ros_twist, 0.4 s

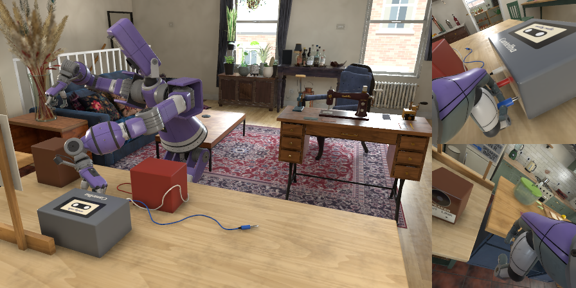R 399 -351 243, 0 0 -100, 100 0 0, 13, tips 17 27 106, 17 67 108, 7 43 74, -10 40 66. L 657 259 29, 25 6 -97, 22 -97 0, 1, tips 17 -35 106, 18 -57 108, 6 -45 63, -10 -43 55. Base. Camera 1247 1242 646, -76 -56 -34, -59 81 0

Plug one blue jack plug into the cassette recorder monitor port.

right_twist: {linear: {x: 0.000, y: 0.000, z: 0.000}, angular: {x: 0.00, y: 0.00, z: 0.00}}
right_gripper: {position: 0.014}
right_thumb: {thumb_x: 0.000, thumb_y: 0.000, thumb_z: 0.000}
right_index: {index_x: 0.000, index_y: 0.000, index_z: 0.000}
right_middle: {middle_x: 0.000, middle_y: 0.000, middle_z: 0.000}
right_ring: {ring_x: 0.000, ring_y: 0.000, ring_z: 0.000}
left_twist: {linear: {x: 0.032, y: 0.008, z: 0.000}, angular: {x: 0.00, y: 0.00, z: 0.00}}
left_gripper: {position: 0.000}
left_thumb: {thumb_x: 0.000, thumb_y: 0.000, thumb_z: 0.000}
left_index: {index_x: 0.000, index_y: 0.000, index_z: 0.000}
left_middle: {middle_x: 0.000, middle_y: 0.000, middle_z: 0.000}
left_ring: {ring_x: 0.000, ring_y: 0.000, ring_z: 0.000}
cmd_vel: {linear: {x: 0.000, y: 0.000}, angular: {z: 0.000}}
